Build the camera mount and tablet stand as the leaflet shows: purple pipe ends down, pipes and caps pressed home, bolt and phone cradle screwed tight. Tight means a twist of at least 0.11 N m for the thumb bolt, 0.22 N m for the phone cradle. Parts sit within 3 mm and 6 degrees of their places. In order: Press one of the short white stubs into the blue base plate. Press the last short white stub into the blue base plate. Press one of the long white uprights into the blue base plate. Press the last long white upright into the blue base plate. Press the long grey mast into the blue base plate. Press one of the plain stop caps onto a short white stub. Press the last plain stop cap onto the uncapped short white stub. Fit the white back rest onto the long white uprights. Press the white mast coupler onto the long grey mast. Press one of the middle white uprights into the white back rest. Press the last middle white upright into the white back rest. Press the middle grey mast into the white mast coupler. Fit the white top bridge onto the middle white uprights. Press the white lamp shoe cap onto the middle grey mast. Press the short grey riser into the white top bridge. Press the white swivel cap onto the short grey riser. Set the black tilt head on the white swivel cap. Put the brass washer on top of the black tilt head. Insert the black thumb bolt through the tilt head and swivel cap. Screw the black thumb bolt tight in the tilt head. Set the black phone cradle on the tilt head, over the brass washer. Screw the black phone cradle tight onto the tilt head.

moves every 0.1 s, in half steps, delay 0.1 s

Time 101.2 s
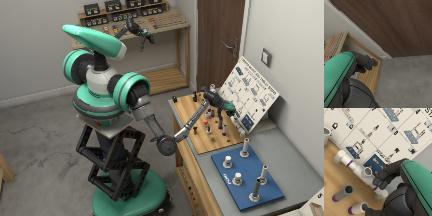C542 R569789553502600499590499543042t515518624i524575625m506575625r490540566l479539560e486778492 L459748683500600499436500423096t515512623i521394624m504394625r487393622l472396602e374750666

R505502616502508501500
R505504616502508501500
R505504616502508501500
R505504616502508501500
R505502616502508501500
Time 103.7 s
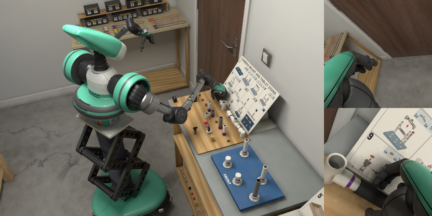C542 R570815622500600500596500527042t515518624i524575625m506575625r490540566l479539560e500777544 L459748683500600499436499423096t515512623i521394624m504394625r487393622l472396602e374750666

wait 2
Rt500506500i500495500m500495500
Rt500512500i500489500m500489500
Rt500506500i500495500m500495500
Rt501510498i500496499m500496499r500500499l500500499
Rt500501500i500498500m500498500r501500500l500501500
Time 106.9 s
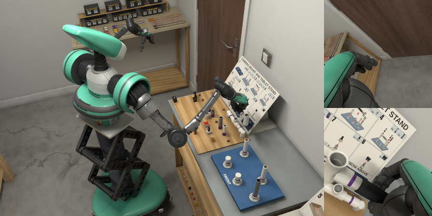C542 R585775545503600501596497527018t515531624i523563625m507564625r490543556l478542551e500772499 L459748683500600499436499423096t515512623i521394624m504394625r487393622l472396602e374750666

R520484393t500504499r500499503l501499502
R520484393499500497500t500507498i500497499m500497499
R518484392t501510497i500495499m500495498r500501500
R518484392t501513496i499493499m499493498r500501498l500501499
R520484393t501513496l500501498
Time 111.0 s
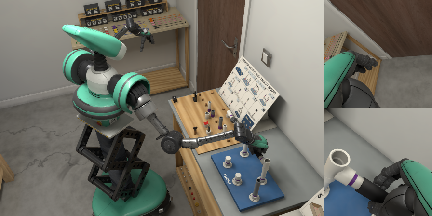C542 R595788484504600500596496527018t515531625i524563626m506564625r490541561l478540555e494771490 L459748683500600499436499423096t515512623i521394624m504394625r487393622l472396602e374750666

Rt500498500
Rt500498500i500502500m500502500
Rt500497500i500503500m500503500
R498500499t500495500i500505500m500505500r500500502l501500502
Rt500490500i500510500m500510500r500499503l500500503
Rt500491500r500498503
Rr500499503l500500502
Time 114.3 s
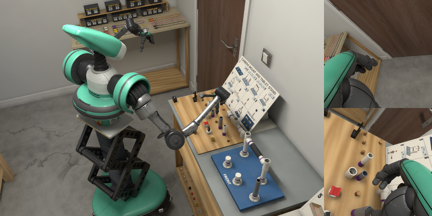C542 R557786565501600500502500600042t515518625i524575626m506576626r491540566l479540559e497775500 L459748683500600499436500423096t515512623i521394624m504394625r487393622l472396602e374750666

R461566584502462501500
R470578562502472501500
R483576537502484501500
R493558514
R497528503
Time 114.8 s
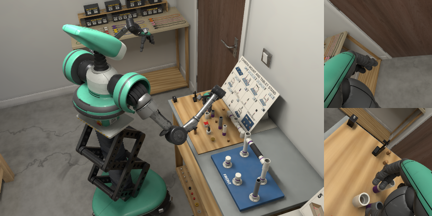C542 R548802583500600500474500597042t515518625i524575626m506576626r491540566l479540559e498777508 L459748684500600499436499423096t515512623i521394624m504394625r488393622l472396602e374750666

R499508502
hold
hold
R500518500
R501536498
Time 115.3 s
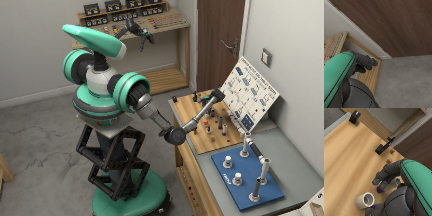C542 R548807584500600500473500596042t515518625i524575626m506576626r491540566l479540559e497778508 L459748683500600499436499423096t515512623i521394624m504394625r487393622l472396602e374750666

R501546498
R501538498
R500524500
hold
hold
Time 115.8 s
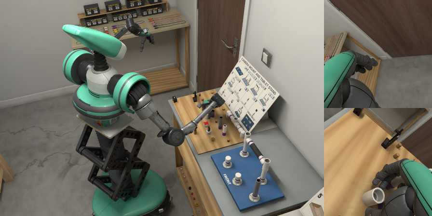C542 R548815583500600500474500596042t515518625i524575626m506576626r491540566l479540559e495780508 L459748683500600499436499423096t515512623i521394624m504394625r487393622l472396602e374750666

hold
Rt500506500i500494500m500494500
Rt500512500i500489500m500488500
Rt501510498i499495499m500495499r500501499
Rt500501500i500498500m500499500r500501500
Rt500499500i500499500m500499500
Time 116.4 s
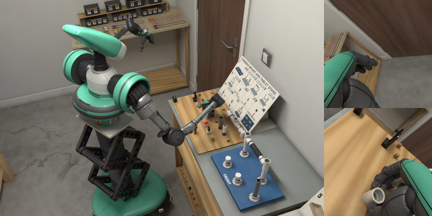C542 R548815583500600500473500596025t515527624i524567626m506567625r491540566l479540559e495780508 L459748683500600499436499423096t515512623i521394624m504394625r487393622l472396602e374750666

Rt501513497i499491498m500491498r499500499l500500499
Rt503528490i498484495m499485494r499500497l500500497
Rt504535485i498482494m499483492
R500480500t503530487i498485495m499485493r500500497
R500448500t502528489m500485494r500500497l501501498e509494503
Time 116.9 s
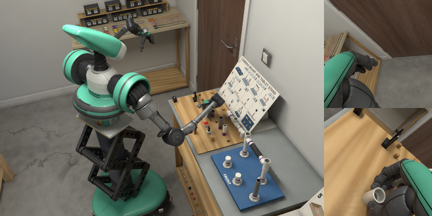C542 R548815583500600500473500596019t516530623i524564625m505565625r490540563l479540557e495780508 L459748683500600499436499423096t515512623i521394624m504394625r487393622l472396602e374750666

R499416496t502523492i498489497m500487495l501501498
R501396492500502500500t501515495i499493498m501492497r500500497l501501498
R506396470500510500500t500512497i499494499m501493498l500500498
R515414438500520500500t500511497r500501497l500500498
R522440410500528500500i499494498l500500498
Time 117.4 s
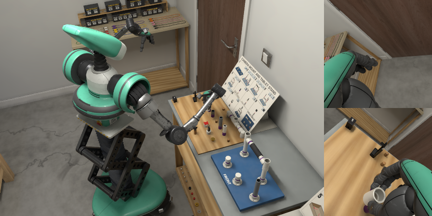C542 R549795581501600500476500597020t515530624i524564625m506565625r490540560l479541554e499776507 L459748684500600499436499423096t515512623i521394624m504394625r487393622l472396602e374750666

R528462395500532500500t501511497i499495498m500494498r500501498l500501498
R530476388500534500500t500509498i499496499r500501498
R529482385500536500500i499497499
R529482385500536500500t501511497i499496499r500501499e471506473
R531480386500536500500r500502499
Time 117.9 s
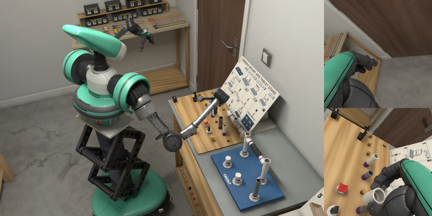C542 R556784552501600502508498600021t515529624i524564625m507565625r490542556l478542551e491776494 L459748683500600499436499423096t515512623i521394624m504394625r488393622l472396602e374750666

R531480386499536502500
R529482385499536502500i499495499e483486464
R529482385498536499500t501512497m499493498e483478456
R531480384498536499500m499493497e487480464
R531480386500536500500e493484477
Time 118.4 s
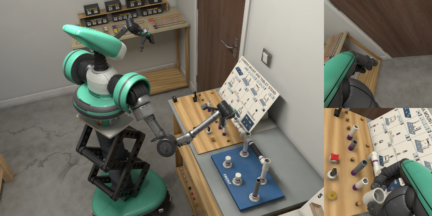C542 R563779526501600502536498593021t515529624i524564625m506565625r490543556l478542551e487774487 L459748683500600499436499423096t515512623i521394624m504394625r487393622l472396602e374750666

R531480386500536500500t501511497
R531480386498536499500
R529480385498536499500
R529482385500536500500
R529480385501536498500
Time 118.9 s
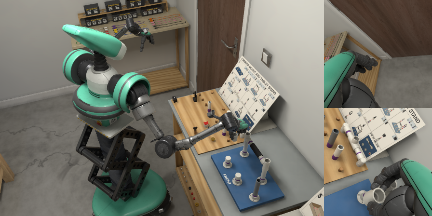C542 R572773494502600502566497575020t515529624i524564625m506565625r490543556l478542551e488768481 L459748683500600499436499423096t515512623i521394624m504394625r487393622l472396602e374750666

R531480386499536497500
R531480386498536499500
R531482386498536499500
R531482386498536499500
R529484385498536499500
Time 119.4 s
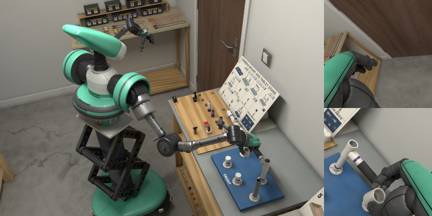C542 R579769467503600502584496554020t515529624i524564625m506565625r490543556l478542551e492761478 L459748683500600499436499423096t515512623i521394624m504394625r487393622l472396602e374750666

R529488385498536499500
R526508401498532499500
R519532433498522499500t499511497m501494498
R511540462498512499500
R503524484
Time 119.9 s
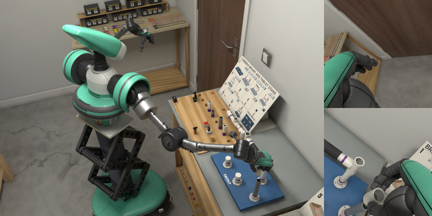C542 R586769442503600502596496529020t515529624i524564625m506565625r490543556l478542551e497749475 L459748683500600499436500423096t515512623i521394624m504394625r488393622l472396602e374750666

hold
R500500500
hold
Rt501510498
R502504501499500502500i499496499
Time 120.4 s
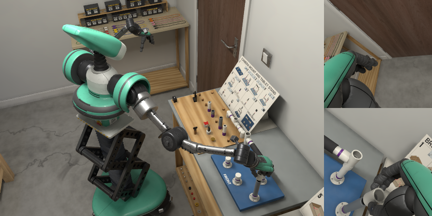C542 R586772440504600501596496527021t514529624i524564625m507565625r490543556l478542551e497749476 L459748683500600499436499423096t515512623i521394624m504394625r488393622l472396602e374750666

R504512499501502504500t501510497m500494498
R504516499502502507500
R502514501t501509498i500497499m499495499
R500510500t501509498m499495498
R500508500t501510497i499496498m500494497
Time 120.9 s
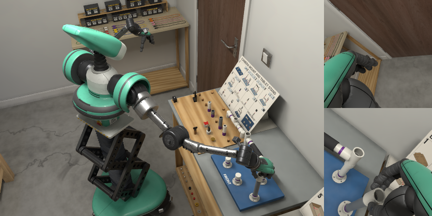C542 R587775440500600502597500526021t515529624i524564625m506566626r490543556l478542551e498747476 L459748683500600499436499423096t515512623i521394624m504394625r487393622l472396602e374750666

R498508499
R498508499m500494498
R500510500t501515496i499494499m500492498
R500514500t502520494i499491498m499490497
R500516500t502521493i499490497m500489496
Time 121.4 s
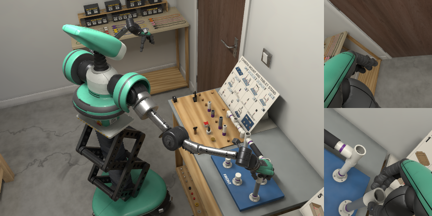C542 R587778440500600502597499526020t515529624i524564625m506565625r490543556l478542551e498749476 L459748683500600499436499423096t515512623i521394624m504394625r488393622l472396602e374750666

R500516500t502519494i499491497
R500512500t501516495i498493498m500490496
Rt501512497i498495499m500492497
R500502500t500508498i499497499m500494498
Rt500507498m500495498
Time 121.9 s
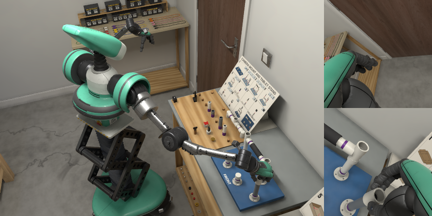C542 R587781440500600502597499526020t515529624i523564625m507565625r490543556l478542551e498750476 L459748683500600499436499423096t515512623i521394624m504394625r487393622l472396602e374750666

Ri500497499
Ri499498499m500496498
Rt500506499m500497499
Rt500502500i500499500m500499500
Rt500499500i501500500m500501500
Rt500499500i500501500m500501500
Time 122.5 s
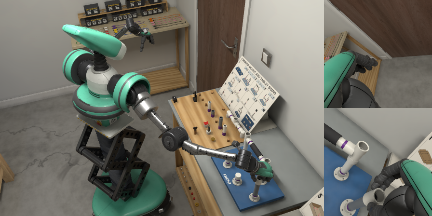C542 R587781440500600502597499526022t515528624i524564625m507566625r490543556l478542551e498750476 L459748683500600499436499423096t515512623i521394624m504394625r487393622l472396602e374750666

Rt500498500i500502500m500502500
Rt500498500i500503500m500502500
Rt500495500i500506500m500506500r500499501l500499501
Rt500493500i500509500m500508500r500499502l500500503
Rt500494500m500506500r500498506l500499503
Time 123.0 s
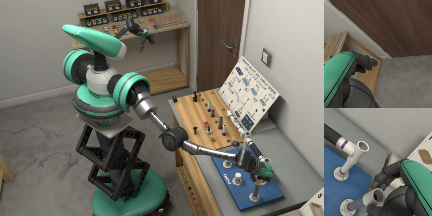C542 R587781440500600502597499526032t515523624i524569625m507571625r490543556l478541552e498750476 L459748683500600499436499423096t515512623i521394624m504394625r487393622l472396602e374750666

Rr500499504l501498506
Rr500499506
Rr500499505l500500503
R499500502l500500502
R494504511498500499500
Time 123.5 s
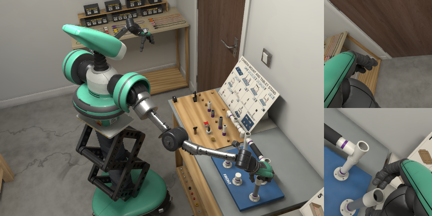C542 R587781440500600502597499526041t515519624i524575625m507575625r490541564l479539558e498750476 L459748683500600499436499423096t515512623i521394624m504394625r487393622l472396602e374750666

R488508523496500501500r500500501
R482512528
R481514525
R485518514
R492520506
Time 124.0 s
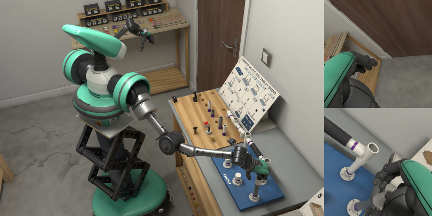C542 R583784446500600500597500526041t515519624i524575625m507575625r490540566l478539559e492759477 L459748683500600499436499423096t515512623i521394624m504394625r487393622l472396602e374750666

R496524501
R498524499
R498528499
R498534499r499500500
hold
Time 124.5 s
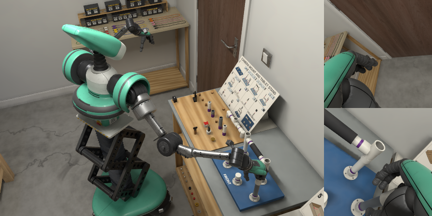C542 R583786446502600499596498526041t515519624i524575625m507575625r491540566l478539559e491761478 L458748684500600499436500423096t515512623i521394624m504394625r487393622l472396602e374750666

R497534497
hold
hold
R498500499504500506500t500503500i500498500m500497500e499492491
R497466501502500505500t501504499i499499500m500498499
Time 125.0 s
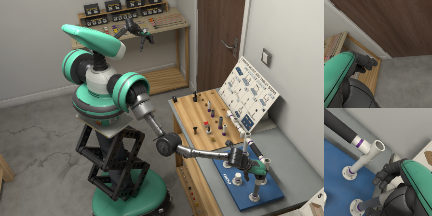C542 R583786446504600498596497526041t515519624i524575625m507575625r490540566l478539559e491762478 L458749684500600499436500423096t515512623i521394624m504394625r488393622l472396602e374750666

R502424507t501513498i499495499m499494498r500500498l501500499
R500398519499500497500t502521495i499491498m499490497r500500497l501500497
R491410550t501519495i499490498m500490497
R487440582t499490502i501503501m500504502r500500502l500500502
R486474603r500500502l500500502
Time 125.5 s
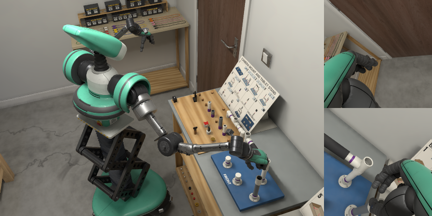C542 R583770450504600498597497526012t516538620i523566623m506565622r490540563l479539557e492758476 L459748683500600499436500423096t515512623i521394624m504394625r488393622l472396602e374750666

R486494609r500500502
R484504613i500502501r500500501l500500501
R482504614503498503500
R482504614
R484502615
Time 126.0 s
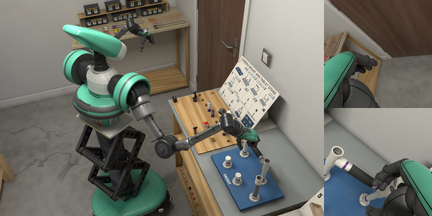C542 R578767481503600498596498526036t515521624i524572626m506572625r490540566l478539560e487769481 L459748683500600499436499423096t515512623i521394624m504394625r487393622l472396602e374750666

R484504615
R484504615e499510510
R482504612504500501500
R482504612
R482502612503498503500
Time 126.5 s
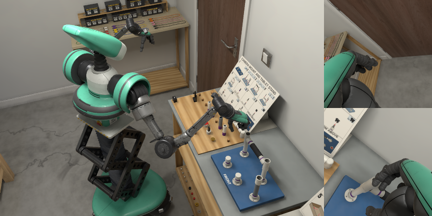C542 R574767507502600498597498526036t515521624i524572626m506572625r490540566l478539560e487772484 L459748683500600499436500423096t515512623i521394624m504394625r487393622l472396602e374750666

R484502613
R484506613
R484514609502500501500
R485540592
R489568570502500501500
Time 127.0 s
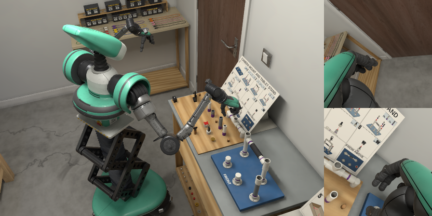C542 R569770539501600499596500526036t515521624i524572626m506572625r490540566l478539560e492771488 L459748683500600499436500423096t515512623i521394624m504394625r488393622l472396602e374750666

R495594540
R499604515e454528497
R500596500e456524493
R499574497
R498542499
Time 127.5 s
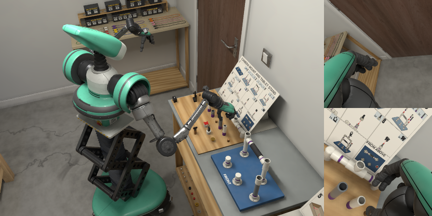C542 R568791546500600499596500526036t515521624i524572626m506572625r490540566l478539560e485776489 L459748683500600499436500423096t515512623i521394624m504394625r487393622l472396602e374750666

hold
hold
hold
R504520501
R508542503
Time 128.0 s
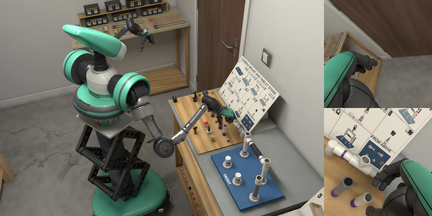C542 R568797546501600500596500527036t515521624i524572626m506572625r490540566l478539560e483778488 L459748683500600499436500423096t515512623i521394624m504394625r487393622l472396602e374750666

R506552502
R502544501
R500528500
hold
hold
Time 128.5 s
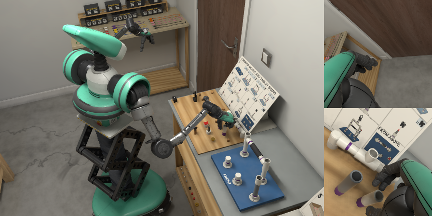C542 R569807546500600500596500527036t515521624i524572626m506572625r490540566l478539560e480780489 L459748683500600499436499423096t515512623i521394624m504394625r487393622l472396602e374750666

hold
Rt500506500i500494500m500494500
Rt500512500i500488500m500489500
Rt501506499i500497499m500497499r500500499
Rt502518495i499492497m500492497r500500497l501500498
Rt500502500i500496500m500496500r501500500l501500500
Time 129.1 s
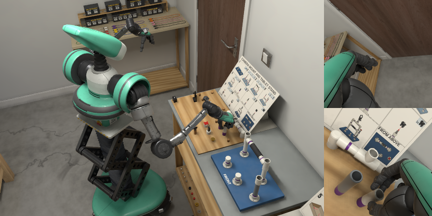C542 R569807546500600500596500527020t515530624i524565625m506565625r490540566l478539560e480780489 L459748683500600499436499423096t515512623i521394624m504394625r487393622l472396602e374750666

Rt499496501i500498501m500497501r500500501
Rt500507498i499497499m500497498r500500501l501500500
Rt503524490i498492496m500492495r500500497l500500498
R500482500t503526490i499491496
R500452500t503520493r500500497l500500497
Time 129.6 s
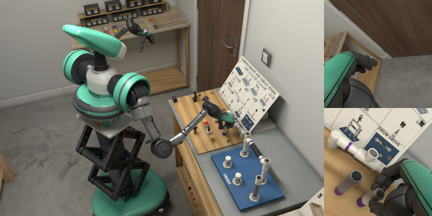C542 R569806546500600500596500527013t516535622i523563625m506563624r490540563l479539558e480780489 L459748683500600499436499423096t515512623i521394624m504394625r487393622l472396602e374750666

R500418500t502519493m500491496r500500497
R498398499t502522492i498487496m499487496l501501498
R498388499t502524490i497486495m499486495r500500497l501501498
R500384500t503526489i497485495m499485494r500500497l500501498
R499384502t503527488i497485495m500485493l500500498e558456503
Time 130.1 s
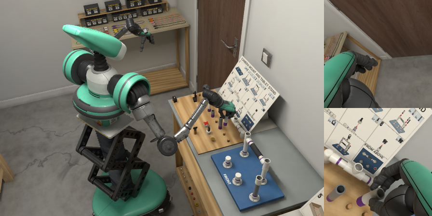C542 R569784546501600500596499527012t516536623i524562624m505562625r491540560l479540554e487776489 L459748683500600499436500423096t515512623i521394624m504394625r487393622l472396602e374750666

R500386500t503526488i498486495m500486493r500501498l500500498e560450504
R503390491t502523490i498488495m501487494l500501498e554448502
R510396472t502521491i498489496m501489495r499501498
R521418446t501519493i497490497r499501499
R532452418t501518493i497491497m500490495l500501499
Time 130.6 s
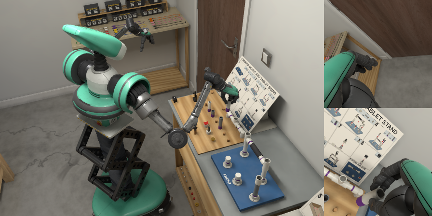C542 R571754541501600500596499526012t516535623i524561625m506562625r490541557l478541552e502762490 L459748684500600499436499423096t515512623i521394624m504394625r487393622l472396602e374750666

R539480399t501517494i498491497m500490496r500502499
R541494394501500498500t501516494i498492497m500491496
R541500394
R541502394499500497500t501516494
R541500394t501517493m500490496
